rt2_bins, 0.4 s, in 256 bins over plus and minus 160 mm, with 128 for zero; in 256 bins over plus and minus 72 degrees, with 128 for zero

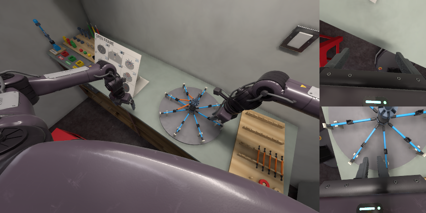R 448 -175 929, 8 20 -98, 92 -38 0, 20. L 436 333 828, 0 0 -100, 0 -100 0, 110. Base. Camera 121 18 1480, 49 13 -86, 26 -96 0

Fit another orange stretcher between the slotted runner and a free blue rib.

0 98 39 118 141 121 73 209 128 127 128 128 128 128 0 128 128 128
